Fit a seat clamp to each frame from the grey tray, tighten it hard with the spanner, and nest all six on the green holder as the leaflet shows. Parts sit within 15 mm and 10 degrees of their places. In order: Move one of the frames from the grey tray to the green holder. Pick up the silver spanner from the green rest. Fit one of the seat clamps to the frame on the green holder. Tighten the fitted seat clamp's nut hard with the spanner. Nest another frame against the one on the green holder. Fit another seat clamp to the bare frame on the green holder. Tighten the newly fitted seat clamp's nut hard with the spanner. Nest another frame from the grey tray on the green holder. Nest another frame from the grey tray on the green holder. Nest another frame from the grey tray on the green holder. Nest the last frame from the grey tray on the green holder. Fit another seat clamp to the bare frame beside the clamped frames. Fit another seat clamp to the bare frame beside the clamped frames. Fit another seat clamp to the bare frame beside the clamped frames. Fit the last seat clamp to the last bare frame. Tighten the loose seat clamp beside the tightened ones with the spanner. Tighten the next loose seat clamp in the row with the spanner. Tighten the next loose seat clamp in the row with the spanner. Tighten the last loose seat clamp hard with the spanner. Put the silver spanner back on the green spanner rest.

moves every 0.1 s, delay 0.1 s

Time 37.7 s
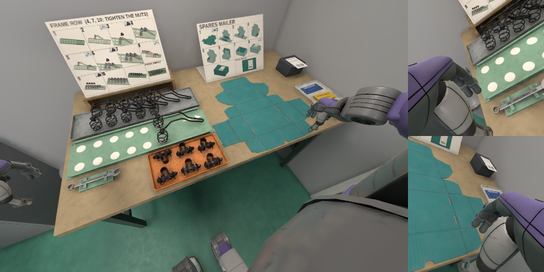C555 R595606337504600507530493595050t515517624i524583626m506581625r490540566e620526253 L388601278501600500543499410052t515488624i524423625m506418625r490460566e385544182 E470555

R445501498499475500500i500495500m500496500 L517538534501504501500t500491500i500505500m500510500
R444501497499475500500t500499500i500499500m500499500 L514542526501503500500t500492500i500503500m500505500e507528527
R445500497499475500500t501508499i500494499m500494499r500500499 L509540517501502500500t500497500m500503500e507521519
R445500495499475500500t500501500i500498500m500499500r501500500 L504532509t500501500m500501500
R444500494499475500500t500508499i500496499m500496499 L501522503t500494499i499504499m500505499r500499499
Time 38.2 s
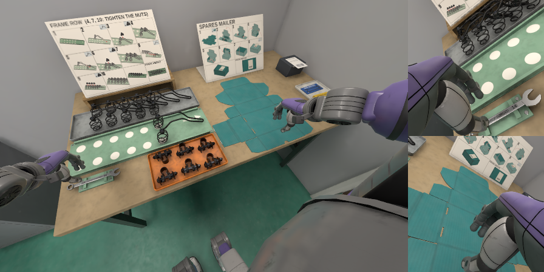C555 R569606336503600506490494599042t515518624i524576626m506574625r490540566e619526264 L396618293500600500537500407029t515475624i524432625m506431625r490460566e387561198 E470555

R445500493499475500500t500498500i500501500m500502500r500500501 L500510500t500498500i499500500m500501500r500499500
R446501493499475500500 Lt500494499i500502499m500502499
R446501491499475500500 Lt500501500i500498500m500498500r500500501
R446501489499475500500
R447500488499476500500 Li500498501
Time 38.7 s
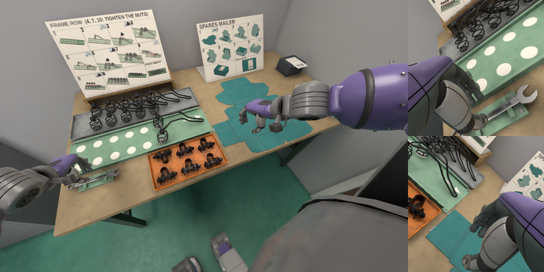C555 R540606333501600505447496584037t515521624i524573625m506573625r490540566e614529282 L396626295500600500537500407022t515471624i523434625m506434625r490459566e388564199 E470555

R447500487499476500500
R447500484499476500500
R449501483499476500500e470512537
R447501480499476500500
R449500480499477500500
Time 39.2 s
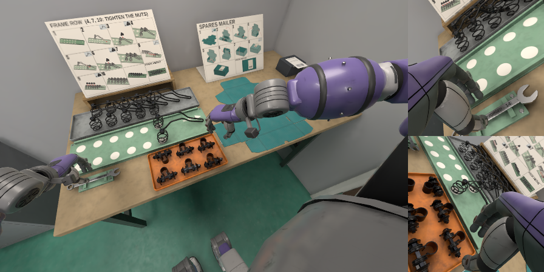C555 R512607326500600504415498553038t515520624i524574625m506573625r490540566e601536302 L396626295500600500537500407026t515473624i523432626m506433625r490459566e388564199 E470555

R449502477499477499500
R449503477499477500500
R450506477499477500500
R450508477499477500500
R452514478499478500500e444506521
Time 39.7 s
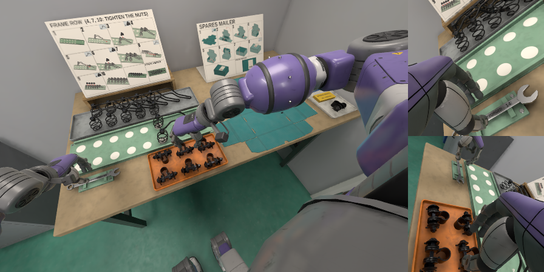C555 R482608313500600501400500509038t515520624i524574625m506573625r490540566e578541320 L396626295500600500537500407026t515473624i523432626m506433625r490459566e388564199 E470555

R454519479499479500500
R464526484500484500500
R475532488499488500500
R488527495
R496518498500498501500
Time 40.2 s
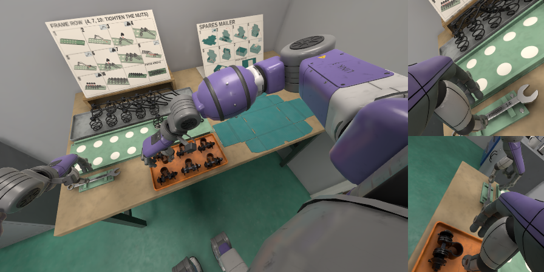C555 R461620304501600500403501476038t515520624i524574625m506573625r490540566e553547327 L396626295500600500537500407026t515473624i523432626m506433625r490459566e388564200 E470555

R500510500
hold
hold
R500500500
L500501500
R500504500 L500505500
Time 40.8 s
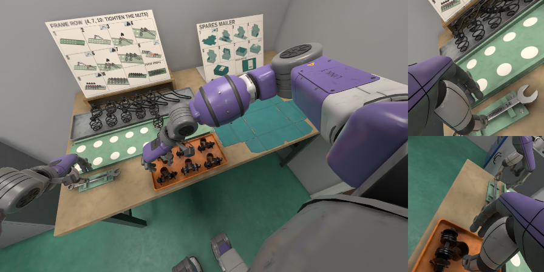C555 R460625303500600500403500474038t515520624i524574625m506573625r490540566e551550326 L396626295500600500537500407026t515473624i523432626m506433625r490459566e388564199 E470555

R500510500 L500510500499500500500
R500518499 L500518500
R500522499 L500523501
R500520499 L500521500
R500514500 L499514500
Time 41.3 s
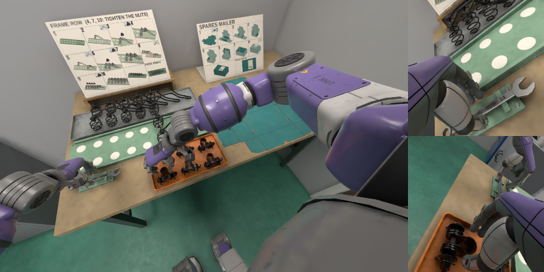C555 R460633303500600500403500474038t515520624i524574625m506573625r490540566e550554325 L396634295500600499537499407026t515473624i523432626m506433625r490459566e389567201 E470555

R500507500 L500507500
hold
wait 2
L500500500500501500500t500492501i498505500m498506500
hold
Lt501491500i499505500m498506500
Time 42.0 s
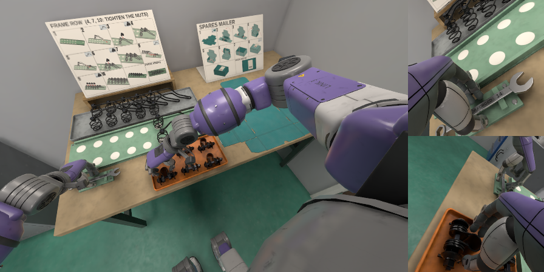C555 R460636303500600500403500474038t515520624i524574625m506573625r490540566e549556325 L396637295500600500536500407024t515472624i523433626m506433625r490459566e390568201 E470555

Lt501493500i500506500m500507499
Lt501493499i500507499m500507498
Lt501493499i499507499m500508498
Lt501489497i499509497m500508497
Lt501484495i499509497
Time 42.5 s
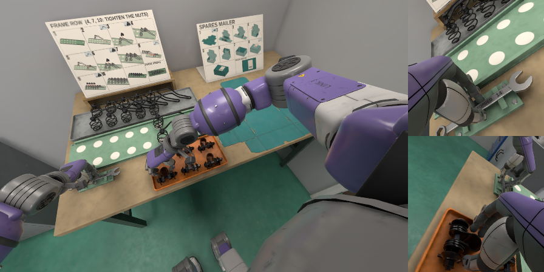C555 R460636303500600500403500474038t515520624i524574625m506573625r490540566e549556325 L396637295500600499536500407009t516465625i522441626m504442625r490459566e390568201 E470555

Lt500483495
Lt500481494m501505498
Lt499480493
hold
Rt500502500i500498500m500498500
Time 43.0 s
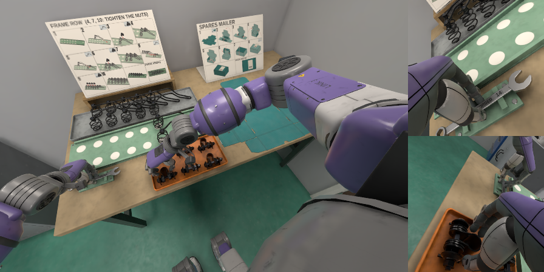C555 R460636303500600500403500474038t515520624i524574625m506573625r490540566e549556325 L396637295500600499536500407007t515464626i521442626m504442625r490459566e390568201 E470555

Rt500504500i500496500m500496500
hold
Rt500503500i500496500m500496500
Rt500503500i500496500m500496500
Ri500496500m500496500
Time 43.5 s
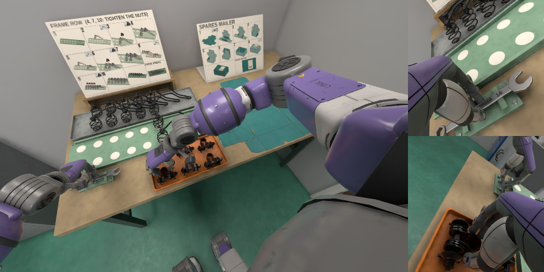C555 R460636303500600500403500474030t516524624i524569625m506569625r490540566e549556325 L396637295500600499536500407007t515464625i522441626m504441625r490459566e390568201 E470555

Rt499503500i500496500m500496500
Rt499498500i500501500m500496500
Ri500501500m500496500
Rm500498500
Rt501508499i500496499m500498499r500500499
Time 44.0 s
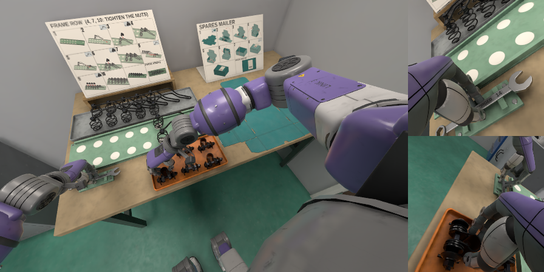C555 R460636303500600500403500474027t515524624i524567625m506564625r490540566e549556325 L396637295500600499536500407007t515464625i522441626m504441625r490459566e390568201 E470555

Rt501514497i499493498m500497498r500500497
R500499500t501513498i499494499 L500499500
R500493500i499494499m500495498r500500497e499493503 L500493500
R500485501t501513497i499492498m500494498r500500497 L500485500
R500471502500502500500t501516495i499490497m500493497 L499471499501501502500
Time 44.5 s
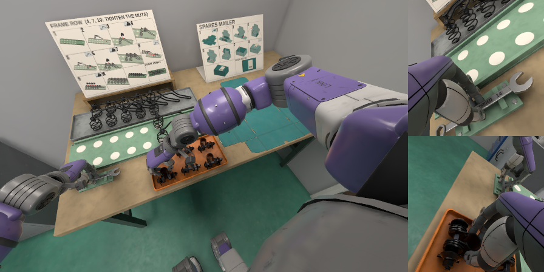C555 R460634303500600500403500474022t515527624i524566625m506563624r490540563e549555325 L396636295500600499536499407007t514463625i522441626m504441625r490459566e390568201 E470555

R501459505500505499500r500500497 L498460498502504505500
R503451513500511500500t502518495i498488497m499493498r500501497 L495459495505509513500
R505451522500517500500t502511497m499496499 L492463491508514520500
R507458531500524500500t501509497i499495499m500495499r500501497 L491470489509517525500
R508469536500530499500t499489505i501504503m501503504r500499507e516487499 L489476489509518526500
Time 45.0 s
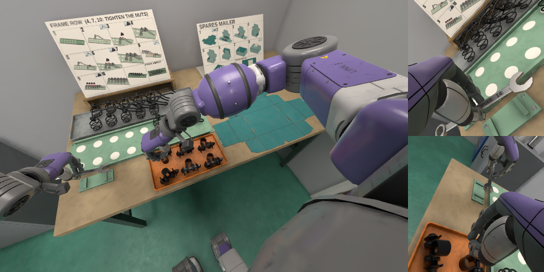C555 R461614308500600500401500489000t516544619i522555623m506555622r490541559e556545327 L393618293483598508524512404007t514463625i522441626m504441625r490459566e387560194 E470555

R508480539500531500500t499491505i501503503m501502504e512493498 L489481489508518525500
R505489526500521500500t499493504i501501502m500500503e507496499 L493488492505512516500
Rt500501501i501496500m500496500
R500500501t500504501i500495500m500495500r500500501
Rt500504500i500495500m500496500
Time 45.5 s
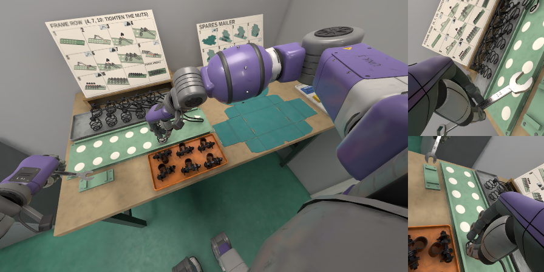C555 R464604322500600500404500529003t515537624i523557625m506554625r490540566e561542326 L388609290456586526494526404007t514463625i522441626m504441625r490459566e386554184 E470555

R500500500500500500500t500501500i500498500m500503500 L500500500500500500500
R499500498500498500500t500492500i500508500m500511500 L500496500
R498501496500494500500t500486500i500515500m500516500 L500490499
R496502491500487500500t500482500i500519500m500518500 L499478499501501502500
R494504486500479500500t500486500i500514500m500513500 L499468498501503504500
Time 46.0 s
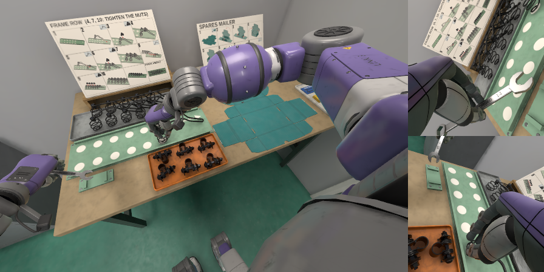C555 R464604322500600500403500525012t515534624i524560626m506561625r490540566e561542326 L388607290456586526494526404007t514463625i522441626m504441625r490459566e386553184 E470555

R492506482500474500500 L495463496503507510500
R491509480500470500500 L492461493506512517500
R491515479500469500500 L489470490508515521500
R491520479500468501500 L489479489509516523500
R492528481499473501500 L488487490509516523500
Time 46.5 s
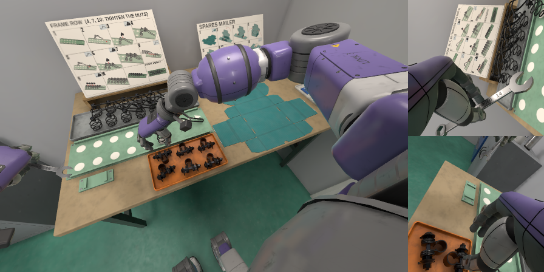C555 R460608313501600500402501479039t515520624i524574626m506574625r490540566e554541328 L385589287443572540473530408007t514463625i522441626m504441625r490459566e386542176 E470555

R494532488500482500500e481516499 L489493491507514521500
R497531492500488500500e485515498 L489496491507514520500
R498523496500493500500 L489497491507514520500
R500516498 L489498492507513519500
R500508500 L489499492507513519500
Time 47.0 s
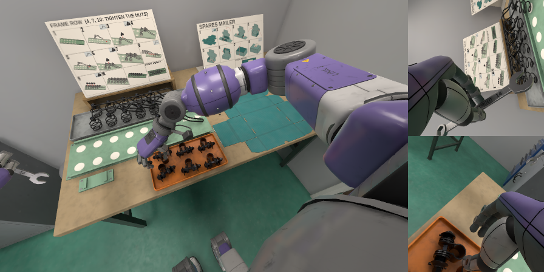C555 R457623306500600500414500449039t515520624i524574626m506574625r490540566e546549327 L378584283435540565440524424007t514463625i522441626m504441625r490459566e388533169 E470555

L489500492507514521500
L489501492507514521500
R500500500 L489502492507514520500
L491502494506512516500
L494502496504508511500
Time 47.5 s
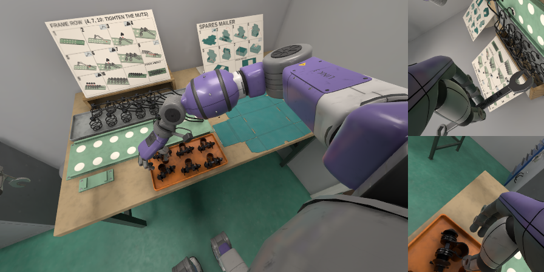C555 R457625306500600500414500449039t515520624i524574626m506574625r490540566e545550327 L372583280444509582418507443007t514463625i522441626m504441625r490459566e389533168 E470555

L497501498502504506500
L499500499
hold
hold
R500505500
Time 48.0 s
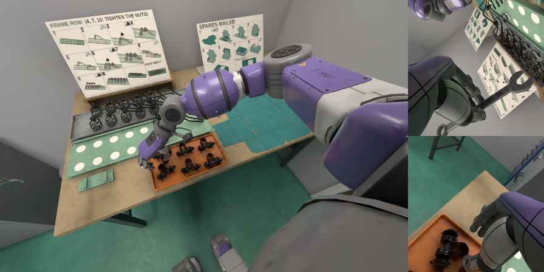C555 R457625306500600500414500449039t515520624i524574626m506574625r490540566e545550327 L371583278450500587413500450007t514463625i522441626m504441625r490459566e388534169 E470555

R500511500
R501519500
R501523500
R500520500
R500514500
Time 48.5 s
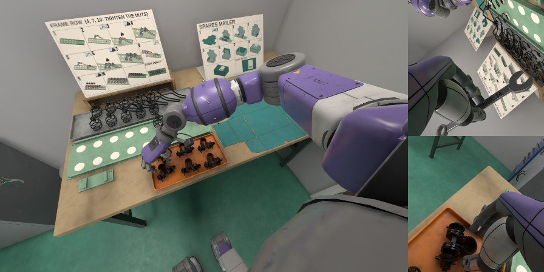C555 R458632306500600500414500449039t515520624i524574626m506574625r490540566e544555326 L371583278450500587413500450007t514463625i522441626m504441625r490459566e388534169 E470555

R500507500
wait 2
R500500500t500504500i500497500m500497500
Rt500506500i500495500m500495500
Rt500506500i500495500m500495500
Rt500505500i500494500m500495500
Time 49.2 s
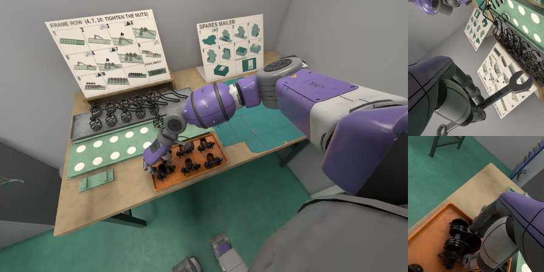C555 R457635306500600500414500449036t515521624i524572626m506573625r490540566e544557325 L371583278450500587413500450007t514463625i522441626m504441625r490459566e388534169 E470555

Rt500504500i500494500m500495500
Rt500504500i500494500m500495500
Rt500499500i500499500m500495500
Ri500500499m500495500
Rt500507498i499495498m500498499
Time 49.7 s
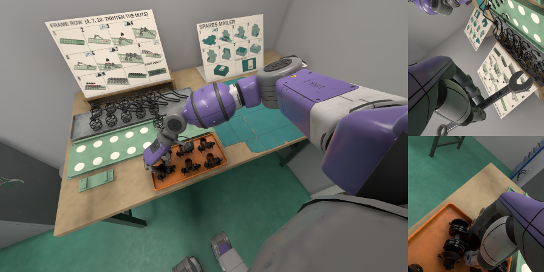C555 R457635306500600500414500449024t515526625i524566626m506564626r490540566e544557325 L371583278450500587413500450007t514463625i522441626m504441625r490459566e388534169 E470555

Rt501518496i499490498m500496498r500500497
Rt502523494i499489498m499494497
Rt502521494r500500497
Ri498488497m500493497r500500497
Ri498487496m500492497
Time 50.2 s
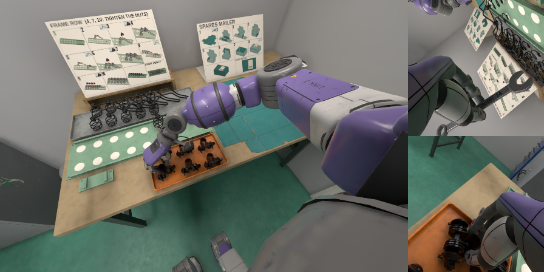C555 R457635306500600500414500449021t514528624i525566626m506563625r490540563e544557325 L371583278450500587413500450007t514463625i522441626m504441625r490459566e388534169 E470555

Rr500500497
R500499500
R500494500t503520494r500501497
R500485501
R500471502501502500500t504521494i497487496r500501497e505480506
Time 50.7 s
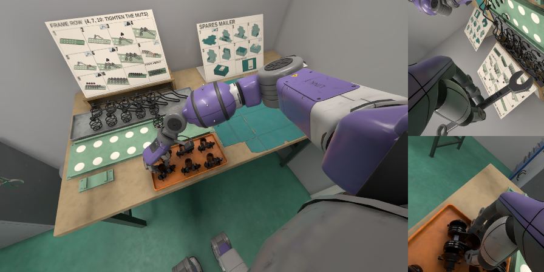C555 R458634306500600500414500449021t514528624i525565626m506563625r490541559e544556325 L371583278450500587413500450007t514463625i522441626m504441625r490459566e388534169 E470555

R501459505500505500500r500501498e510473507
R503450512500512500500t504524492i497486495m500492496e517469507
R506451520500520500500t503526491i497484495m500491496r500501499e522471504
R508459527500527500500r500501499e524474502
R509468531499531500500
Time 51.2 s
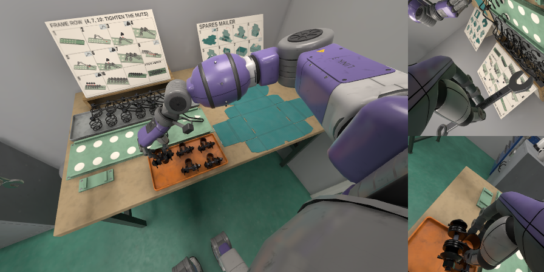C555 R459614311500600501407500464021t515528625i524565626m506562625r490542556e551544328 L371583278450500587413500450007t514463625i522441626m504441625r490459566e389534169 E470555

R510480532499533500500
R509486533500533500500
R509492533500533500500
R509495533500534500500
R509497533500534500500
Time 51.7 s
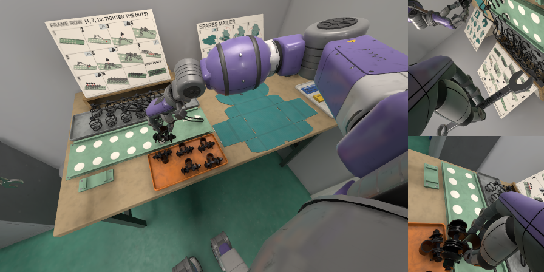C555 R464603330500600500404500527021t515528625i524565626m506562625r490543555e561539327 L371583278450500587413500450007t514463625i522441626m504441625r490459566e389534169 E470555

R509500532500533500500
R509501533500533500500e496503500
R509502532500533500500e492502501
R509503533500533500500e489504502
R509506532500533500500e486507502
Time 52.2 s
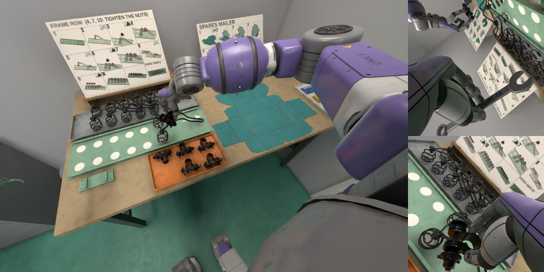C555 R469603347500600500436500577021t515528625i524565626m506562625r490543555e560541327 L371583279450500587413500450007t514463625i522441626m504441625r490459566e388534169 E470555

R509507530500531500500e484507502
R507509526500527500500e484507502
R505513519500519499500e487508501
R503512510501510499500e491506500
hold
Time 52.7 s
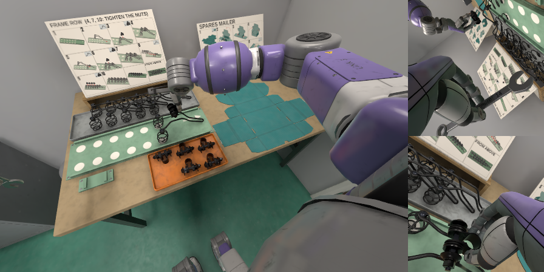C555 R473608360500600500477500597021t515528625i524565626m506562625r490543555e554545327 L371583278450500587413500450007t514463625i522441626m504441625r490459566e389534169 E470555

R501503500500501500500 L500500500
hold
R500500500500500500500
R500501500
R501505499500501503500
R502510498499502506500i498483494
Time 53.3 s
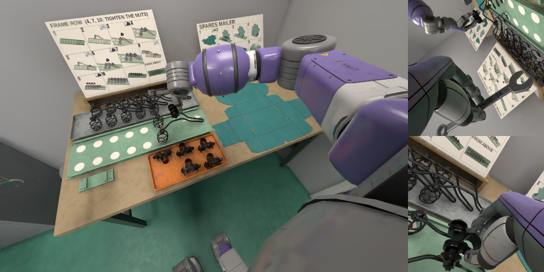C555 R473610361500600500479500598021t515528625i524565626m506562625r490543555e552546327 L371583279450500587413500450007t514463625i522441626m504441625r490459566e388534169 E470555

R502513499499502506500
R502514499499502504500
R501511500500501502500
R500508500
hold
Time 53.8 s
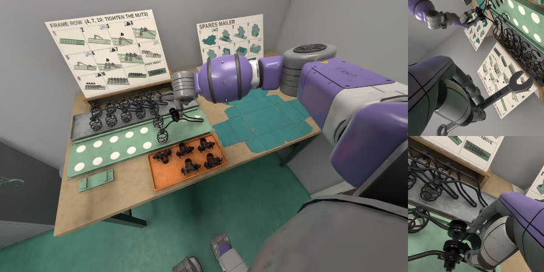C555 R473615360493600499482499598020t514528625i525565626m506562625r490543555e555549326 L371583279450500587413500450007t514463625i522441626m504441625r490459566e388534169 E470555

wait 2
Rt503520494i497487496m500494498
Rt501507498i499496499m500498499
Rt500499500i500501500m500501500
Rt500499500i500501500m500501500
Rt500498500i500502500m500502500
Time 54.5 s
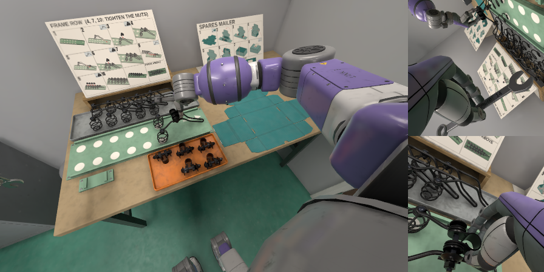C555 R473616360493600500482499598023t514526625i525566626m506564625r490543555e555550326 L371583279450500587413500450007t514463625i522441626m504441625r490459566e388534169 E470555

R500501500t500498500i500502500m500502500
Rt500495500i500505500m500506500r500499502
Rt501496500i499504499m500506500r500499505
R500500500t501498500r500497506
Rr500498506
